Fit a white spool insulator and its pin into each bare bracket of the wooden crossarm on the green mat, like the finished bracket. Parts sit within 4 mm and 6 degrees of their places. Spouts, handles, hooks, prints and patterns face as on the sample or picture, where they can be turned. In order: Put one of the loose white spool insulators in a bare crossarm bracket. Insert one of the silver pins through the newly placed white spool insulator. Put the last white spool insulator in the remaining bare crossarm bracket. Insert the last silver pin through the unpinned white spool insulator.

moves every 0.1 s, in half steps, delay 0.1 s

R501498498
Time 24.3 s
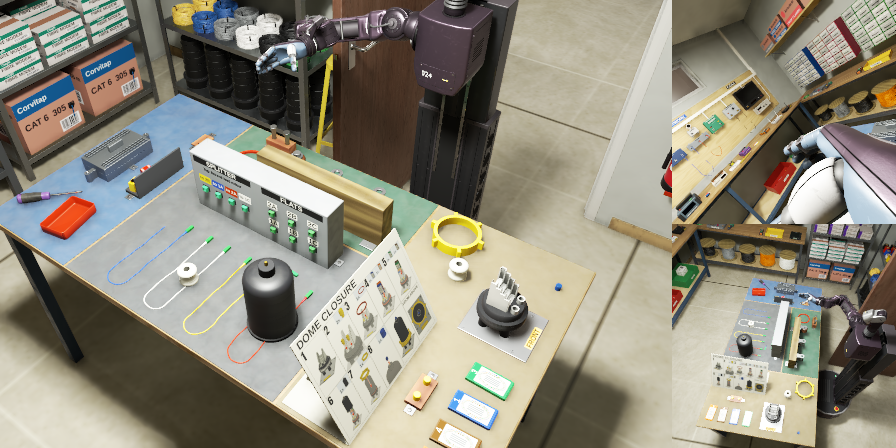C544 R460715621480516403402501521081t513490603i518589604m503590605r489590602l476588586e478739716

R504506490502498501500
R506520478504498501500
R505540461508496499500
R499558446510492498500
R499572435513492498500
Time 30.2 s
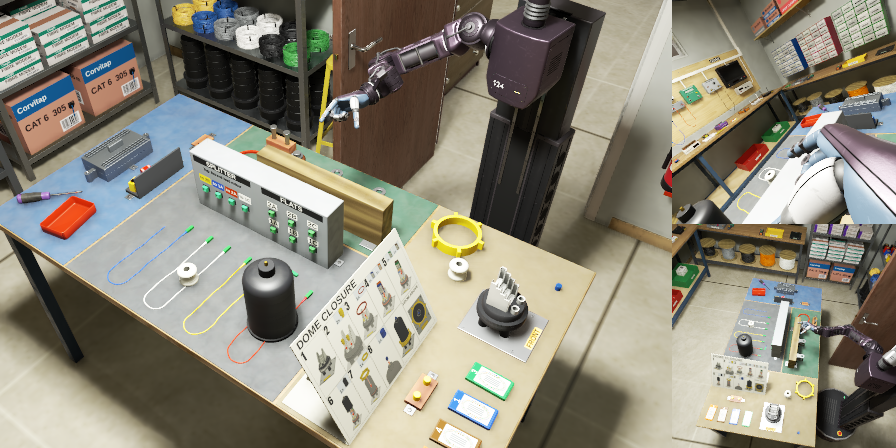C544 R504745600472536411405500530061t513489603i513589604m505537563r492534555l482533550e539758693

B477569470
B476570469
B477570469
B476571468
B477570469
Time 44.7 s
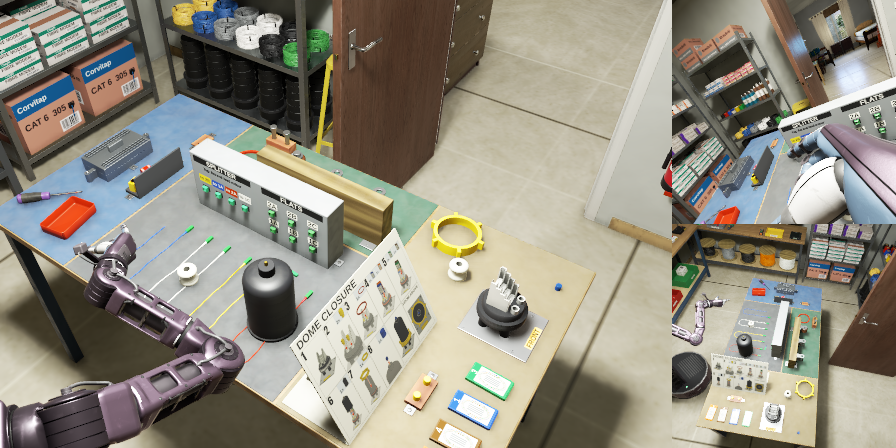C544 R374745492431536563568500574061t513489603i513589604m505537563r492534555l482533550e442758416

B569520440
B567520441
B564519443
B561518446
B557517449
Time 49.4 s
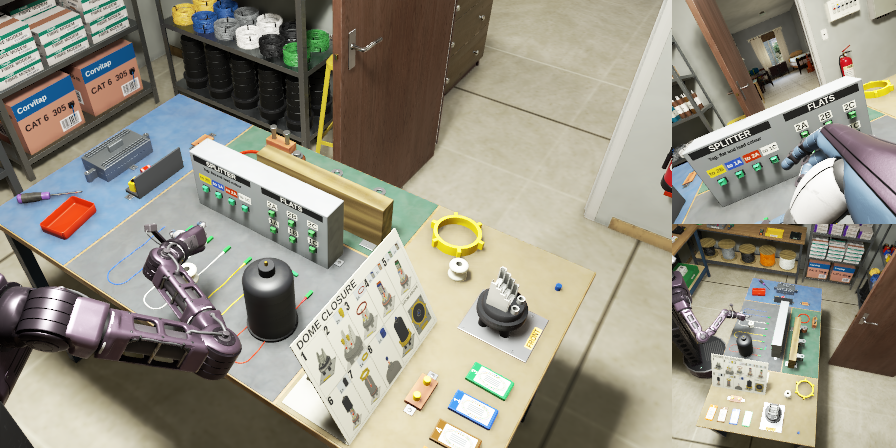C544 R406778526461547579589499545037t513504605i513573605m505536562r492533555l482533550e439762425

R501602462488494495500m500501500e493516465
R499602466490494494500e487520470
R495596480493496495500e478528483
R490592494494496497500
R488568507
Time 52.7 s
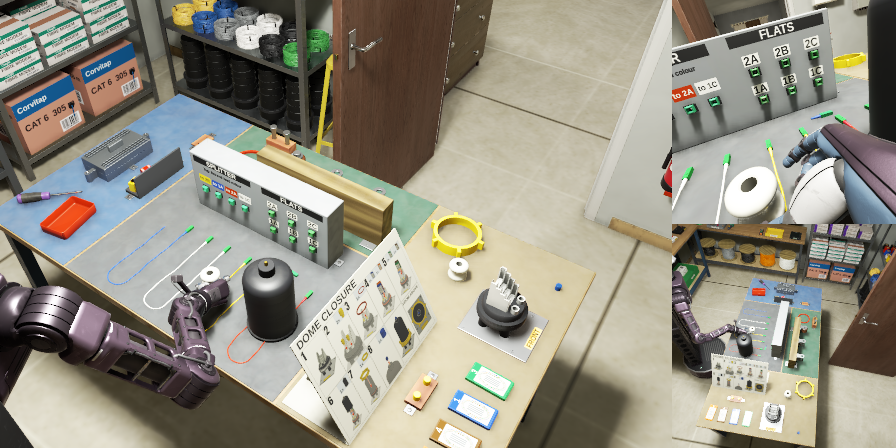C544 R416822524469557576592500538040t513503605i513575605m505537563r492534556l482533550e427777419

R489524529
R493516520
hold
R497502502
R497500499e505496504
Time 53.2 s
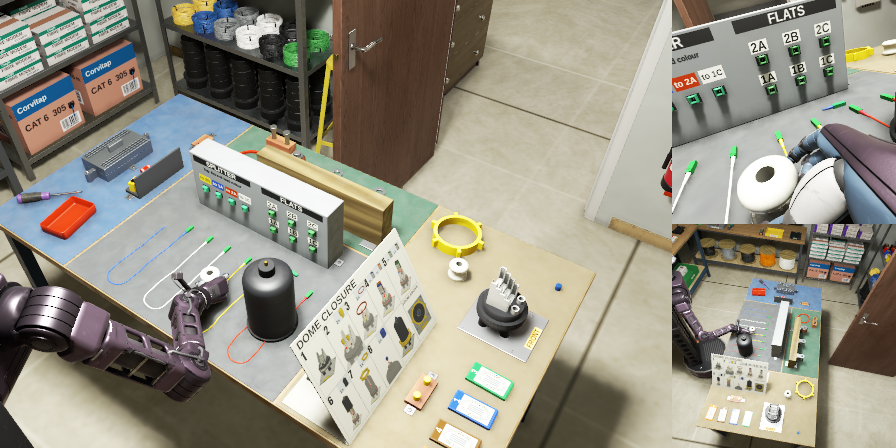C544 R414826529469557576592500538040t513503605i513575605m505537562r492534556l482533550e421781425

hold
hold
Rt500505500i500494500
Rt500511500i500487500
Ri500488500
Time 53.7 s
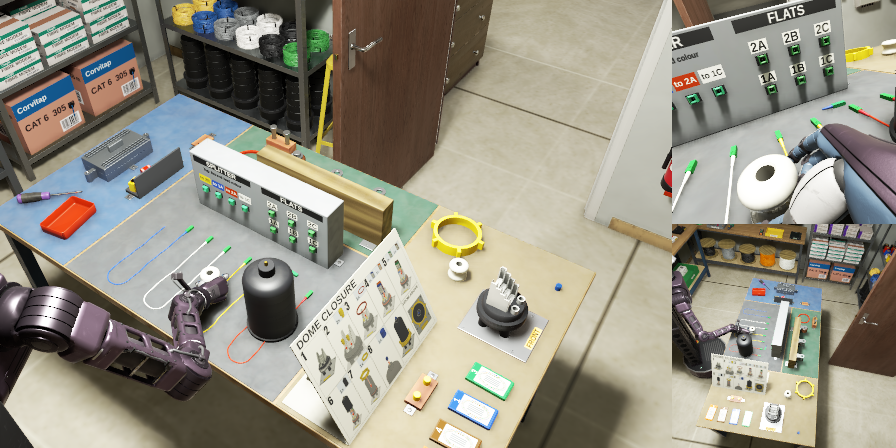C544 R414826529469557576593500538036t513506605i513572605m505537562r492534556l482533550e421780426

Rt500509500i500488500
Rt500509500
Rt501512498i502486497m500500499r500500499
Rt502528492i504472490m500500497r500500497l501500498
Rt504540484i506461481
Ri506463482m500500497
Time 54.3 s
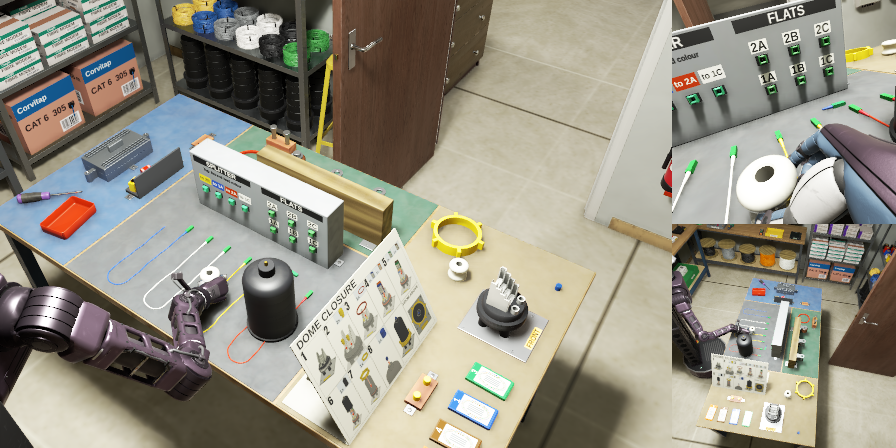C544 R414826529469557576592500538023t513513605i513561605m505537561r492534555l482533549e421780426

Rt505542482i507460480m500500497r500500498l501500498
Ri507459479r500500498
Rt504541482m500500497r500500498l500500498
hold
Rm500500498r500500498l500500498
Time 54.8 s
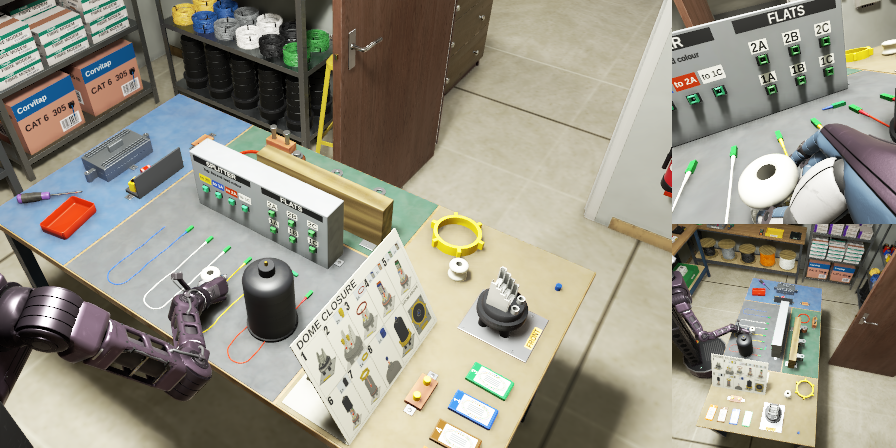C544 R414826529469557576592500538021t513516605i512563605m505537556r492533551l483533546e421780426

R499490498t503533488i506463485m500500498r500500498
R499472498t502527491i505468488m500500498r500500498l500501498
R500446500t502524493i505471491r500501498
R502422499t502522494i503474492m500501498
R506406499502502499500t503521495i499477493m500501499l500501499e543460498
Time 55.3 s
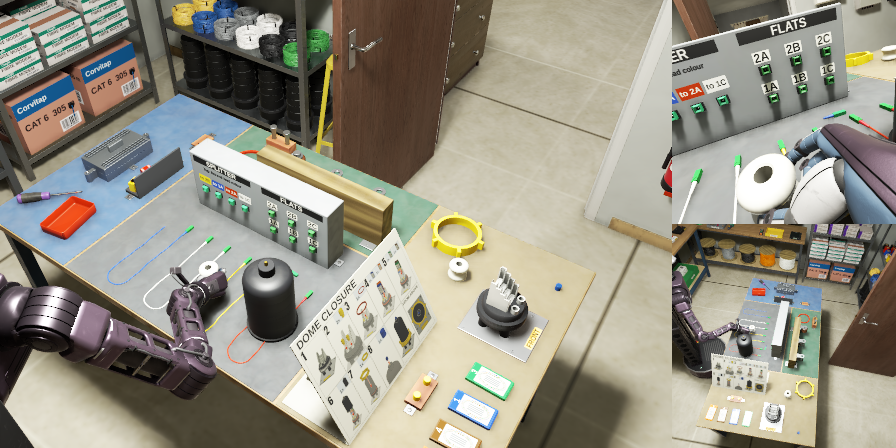C544 R415819529469558576593500538022t511515604i519561606m505537553r492534548l482534544e424778425

R511400498504504500500t506520496i496479494r499501499e544456500
R515396498504506500500t506519496i501480495e542456501
R517394497503506501500t504519496i502481495r500501499e540454502
R520392498504506500500t502518497i502482496r500501499e539452503
R524396498505506501500e536452502
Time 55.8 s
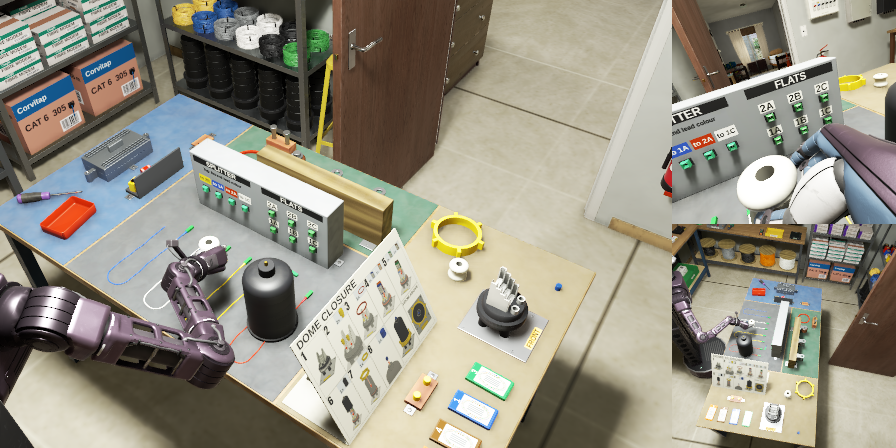C544 R419793529472556578594499534024t514513604i512561605m505538553r492535547l482535543e435768425

R530400496505508501500i503483496r500501500e533452502
R536402495508510502500t501518497e531452498
R545406495510512501500e528454496
R553410492513516502500e526454492
R562418492513518502500t501517497e522456490
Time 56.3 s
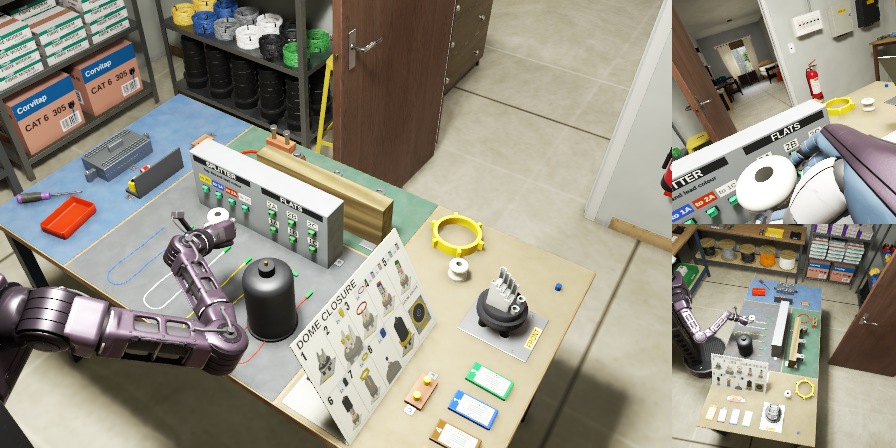C544 R429768528479550584597499525024t513513605i512561606m505538553r492536547l482535543e443756425

R569426492513520502500e520458486
R574434492514522504500e517462486
R573442490515522503500e514468488
R562452492513518502500e510476490
R545466495510514501500e506484494
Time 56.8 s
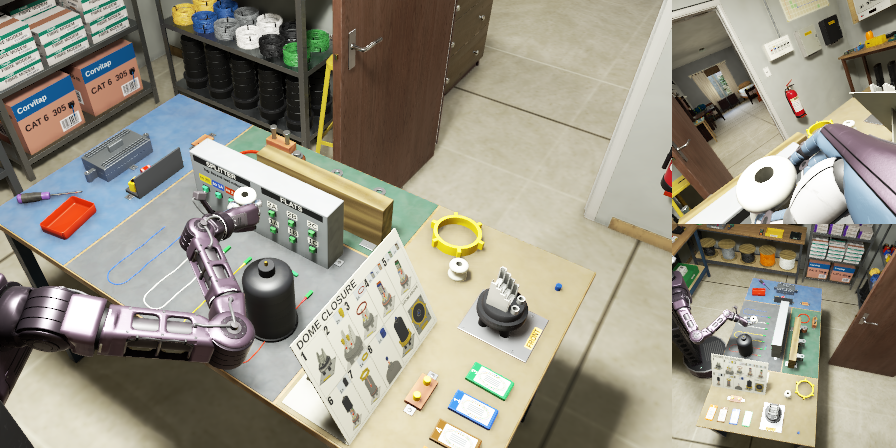C544 R448750526494539592600499507024t513513605i512561606m505538553r492536547l482535543e448745422

R524478498
R509490499502504499500
hold
hold
hold
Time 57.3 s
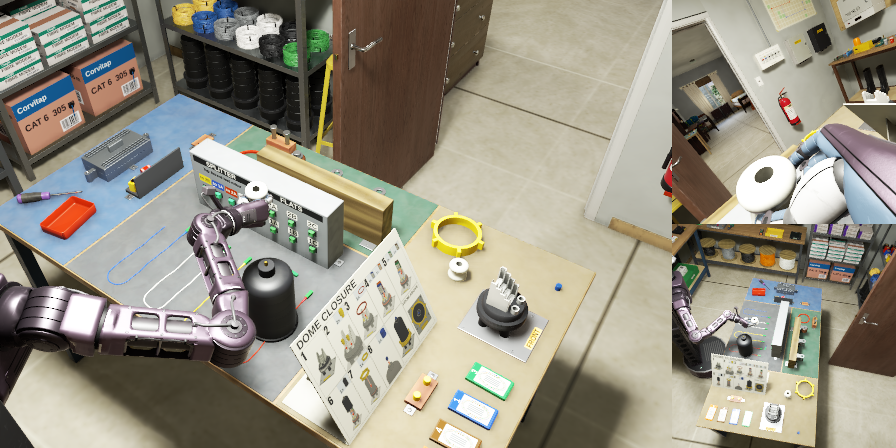C544 R453747526498536593600500502024t513513605i512561606m505538553r492536547l482535543e449743421

hold
hold
R496498498
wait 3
B499499500
B497497502
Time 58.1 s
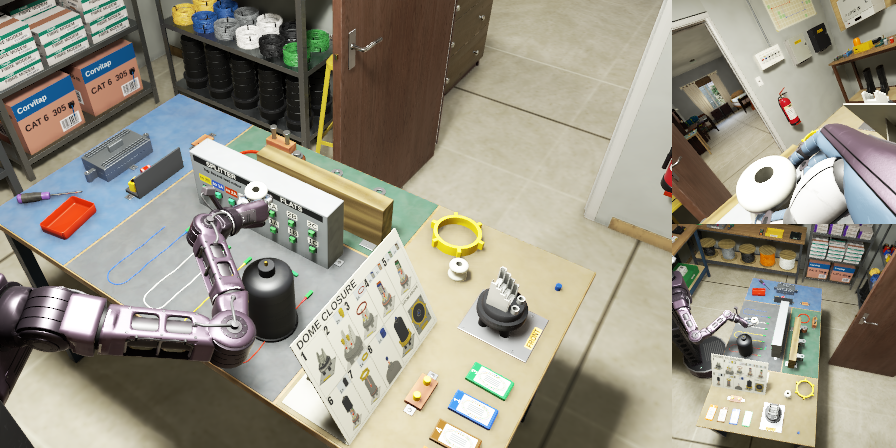C544 R453747525498536593600499502024t513513605i512561606m505538553r492536547l482535543e449743421

R497498499 B494494504
B490490505
B487486506
B484483509
B481481511
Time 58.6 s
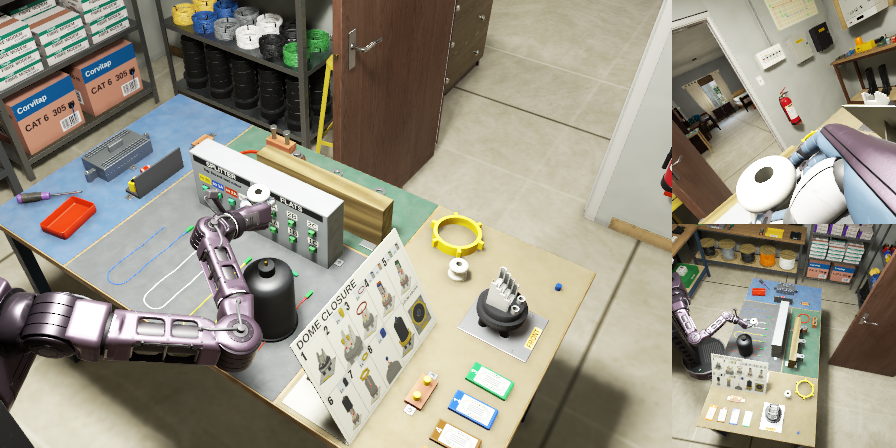C544 R455747523496536593600499504024t513513605i512561606m505538553r492536547l482535543e452743418

B478477512
B475474513
B473471515
B470468517
B468465518
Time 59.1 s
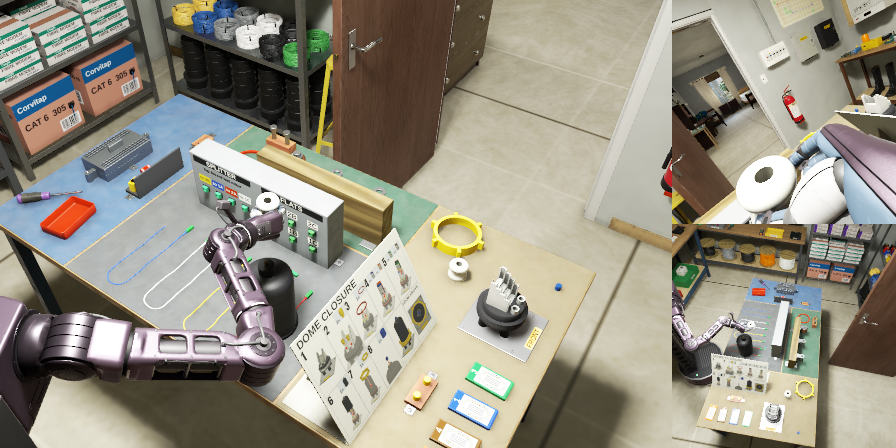C544 R461747516492536593600499508024t513513605i512561606m505538553r492536547l482535543e463743411

B465462519
B463460520
B460458522
B459456523
B456453525
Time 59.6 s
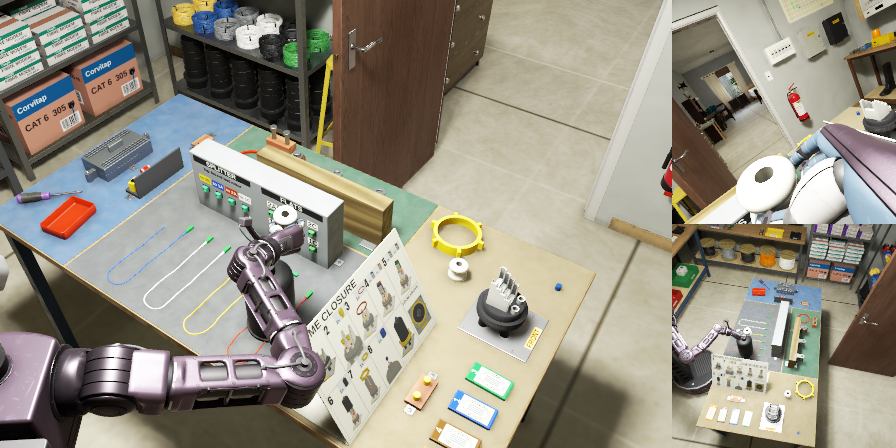C544 R473747503485536592599499517024t513513605i512561606m505538553r492536547l482535543e482743400

B455452525
B453449526
B453449526
B452447527
R496498499 B450446528
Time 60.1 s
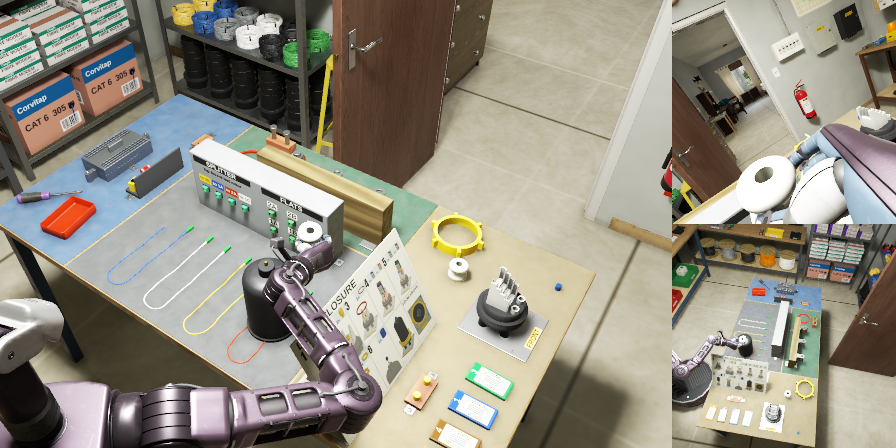C544 R488747490476536590597500526024t513513605i512561606m505538553r492536547l482535543e506743389

B449445529
B448444529
B448443529
B448444528
B448444529
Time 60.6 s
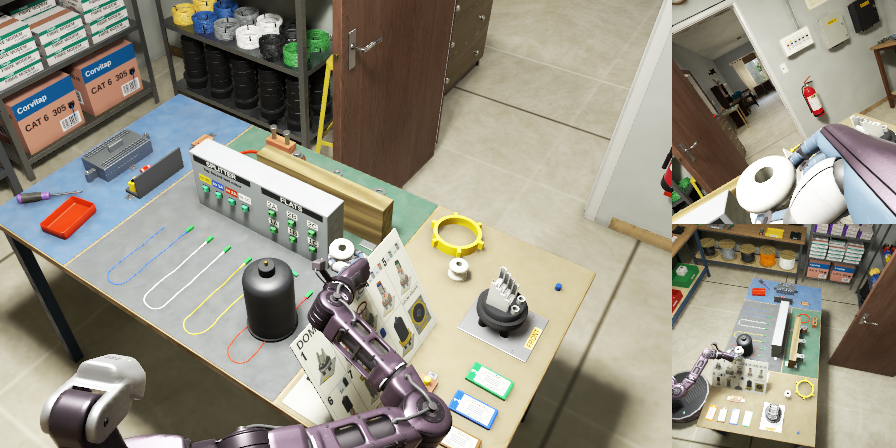C544 R506747477466536587593500536024t513513605i512561606m505538553r492536547l482535543e535743378

B448444529
B450445528
B449445528
B451447528
B452447527
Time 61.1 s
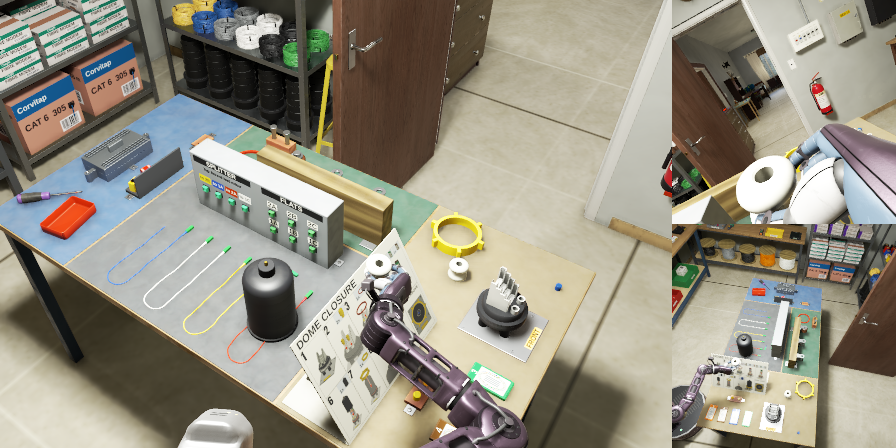C544 R525747466457536583589499546024t513513605i512561606m505538553r492536547l482535543e565743371

B453449526
B453450526
B455452525
B457453524
B459456523
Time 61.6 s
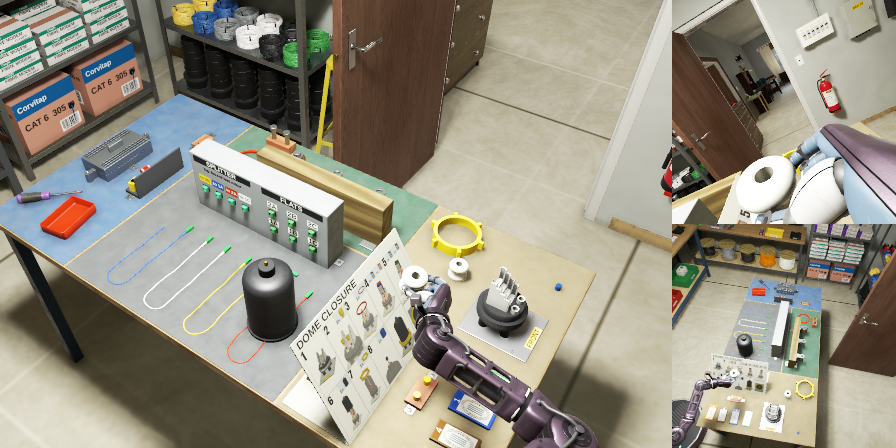C544 R543747458449536578584499554024t513513605i512561606m505538553r492536547l482535543e592743367

B461458522
B463460520
B465463519
B468466518
B470469517
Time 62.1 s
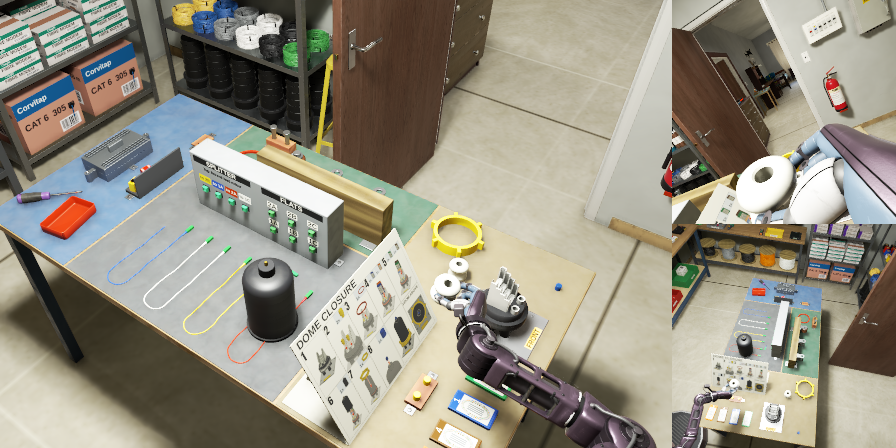C544 R559747453443536574579500561024t513513605i512561606m505538553r492536547l482535543e615743366

B473472515
B476475513
B479477511
B482481510
B485484508
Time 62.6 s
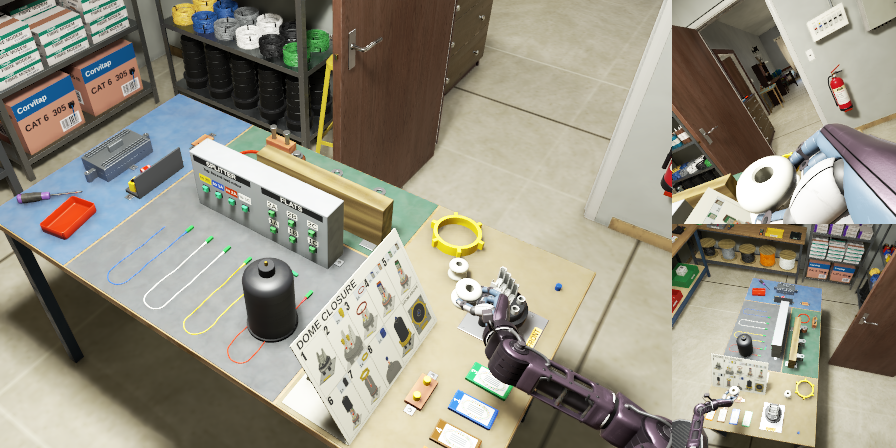C544 R569747450440536571576499565024t513513605i512561606m505538553r492536547l482535543e630743367

B488488507
B491491505
B494494503
hold
B500499500
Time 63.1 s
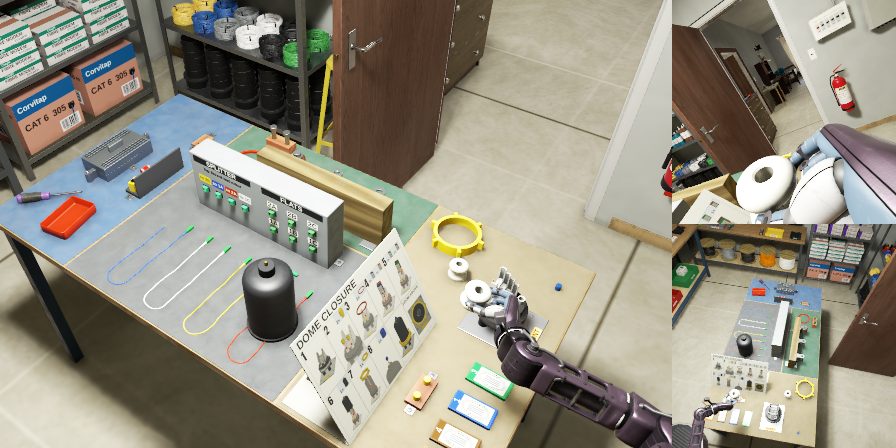C544 R573747449438536570575499566024t513513605i512561606m505538553r492536547l482535543e637743367

B500497501
B499494503
B498491504
B497488505
B497486506
